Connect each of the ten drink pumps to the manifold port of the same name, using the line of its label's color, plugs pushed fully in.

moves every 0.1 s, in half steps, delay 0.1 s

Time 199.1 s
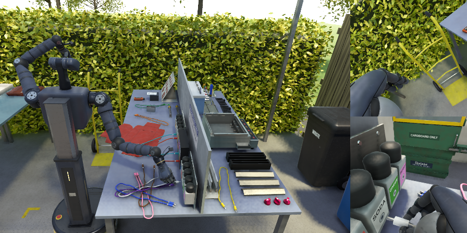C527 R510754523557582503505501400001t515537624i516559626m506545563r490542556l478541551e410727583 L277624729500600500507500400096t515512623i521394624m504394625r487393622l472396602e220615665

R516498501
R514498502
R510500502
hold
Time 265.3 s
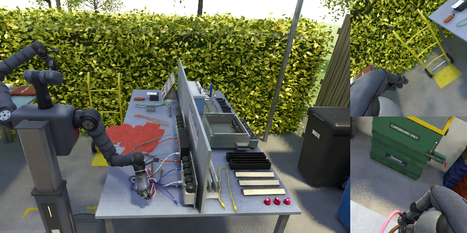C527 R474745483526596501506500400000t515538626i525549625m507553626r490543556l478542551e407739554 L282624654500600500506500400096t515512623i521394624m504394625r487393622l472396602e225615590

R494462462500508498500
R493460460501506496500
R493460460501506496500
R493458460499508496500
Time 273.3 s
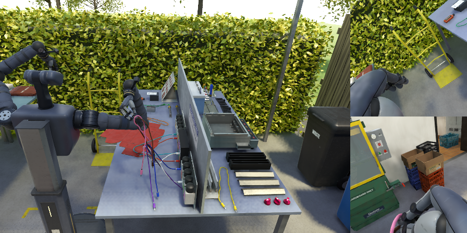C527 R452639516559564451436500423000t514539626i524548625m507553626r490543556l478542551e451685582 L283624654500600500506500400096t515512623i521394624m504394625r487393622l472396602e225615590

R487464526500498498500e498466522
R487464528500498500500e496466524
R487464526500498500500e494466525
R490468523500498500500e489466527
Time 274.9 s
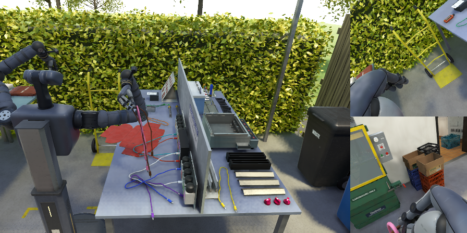C527 R449628524560564452438500422000t514539626i525548625m507553626r490543556l478542551e449673591 L282624654500600500506500400096t515512623i521394624m504394625r487393622l472396602e225615590

hold
hold
hold
hold
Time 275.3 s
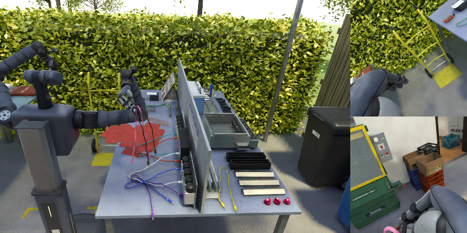C527 R449628524560564452438500422000t514539626i525548625m507553626r490543556l478542551e449673591 L282624654500600500506500400096t515512623i521394624m504394625r487393622l472396602e225615590

hold
hold
hold
hold
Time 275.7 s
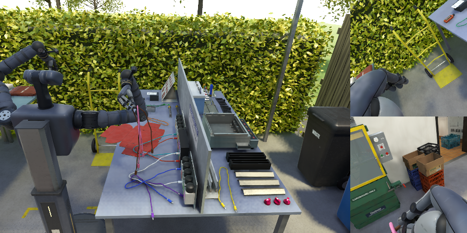C527 R449628524560564452438500422000t514539626i525548625m507553626r490543556l478542551e449673591 L282624654500600500506500400096t515512623i521394624m504394625r487393622l472396602e225615590

hold
hold
hold
hold
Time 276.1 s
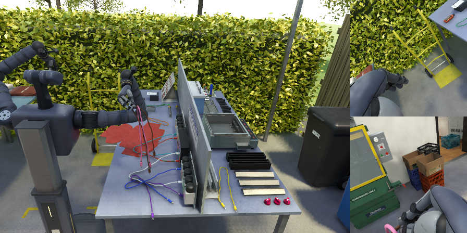C527 R449628524560564452438500422000t514539626i525548625m507553626r490543556l478542551e449673591 L282624654500600500506500400096t515512623i521394624m504394625r487393622l472396602e225615590

hold
hold
hold
hold
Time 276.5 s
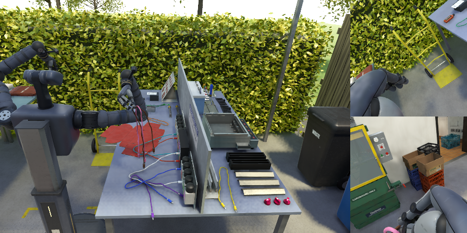C527 R449628524560564452438500422000t514539626i525548625m507553626r490543556l478542551e449673591 L282624654500600500506500400096t515512623i521394624m504394625r487393622l472396602e225615590

hold
hold
hold
hold
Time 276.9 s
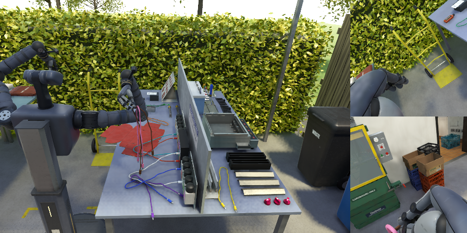C527 R449628524560564452438500422000t514539626i525548625m507553626r490543556l478542551e449673591 L282624654500600500506500400096t515512623i521394624m504394625r487393622l472396602e225615590

hold
hold
hold
hold
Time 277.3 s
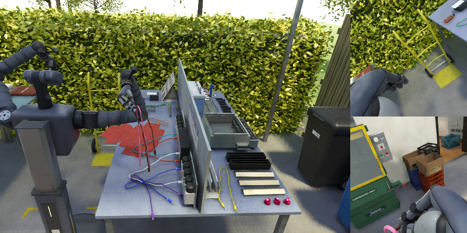C527 R449628524560564452438500422000t514539626i525548625m507553626r490543556l478542551e449673591 L282624654500600500506500400096t515512623i521394624m504394625r487393622l472396602e225615590

hold
hold
hold
hold
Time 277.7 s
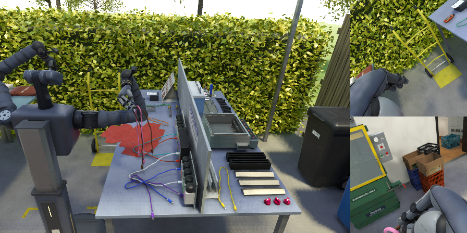C527 R449628524560564452438500422000t514539626i525548625m507553626r490543556l478542551e449673591 L282624654500600500506500400096t515512623i521394624m504394625r487393622l472396602e225615590

hold
hold
hold
hold
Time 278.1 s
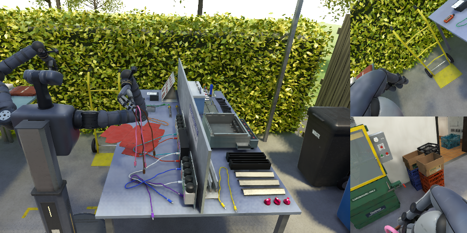C527 R449628524560564452438500422000t514539626i525548625m507553626r490543556l478542551e449673591 L282624654500600500506500400096t515512623i521394624m504394625r487393622l472396602e225615590

hold
hold
hold
hold
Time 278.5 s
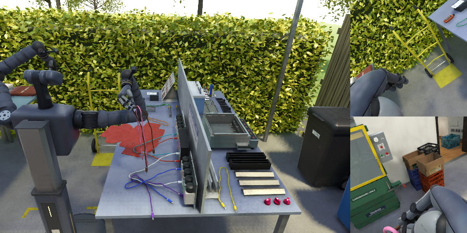C527 R449628524560564452438500422000t514539626i525548625m507553626r490543556l478542551e449673591 L282624654500600500506500400096t515512623i521394624m504394625r487393622l472396602e225615590

hold
hold
hold
hold
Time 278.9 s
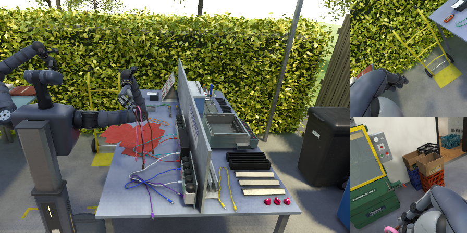C527 R449628524560564452438500422000t514539626i525548625m507553626r490543556l478542551e449673591 L282624654500600500506500400096t515512623i521394624m504394625r487393622l472396602e225615590

hold
hold
hold
hold
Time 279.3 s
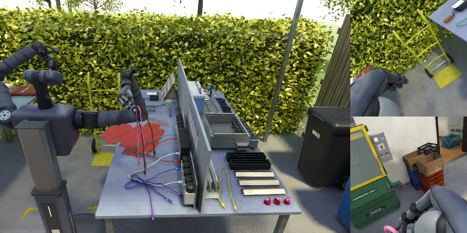C527 R449628524560564452438500422000t514539626i525548625m507553626r490543556l478542551e449673591 L282624654500600500506500400096t515512623i521394624m504394625r487393622l472396602e225615590

hold
hold
hold
hold
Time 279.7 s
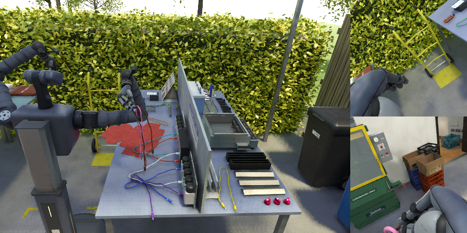C527 R449628524560564452438500422000t514539626i525548625m507553626r490543556l478542551e449673591 L282624654500600500506500400096t515512623i521394624m504394625r487393622l472396602e225615590

hold
hold
hold
hold
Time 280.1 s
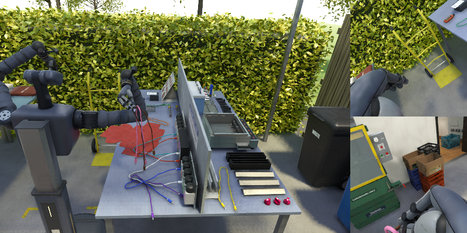C527 R449628524560564452438500422000t514539626i525548625m507553626r490543556l478542551e449673591 L282624654500600500506500400096t515512623i521394624m504394625r487393622l472396602e225615590

R489510494502508500500e489504514
R479522490506518501500e481512527
R472530487506524503500e474512532
R467536482508528503500e482516521
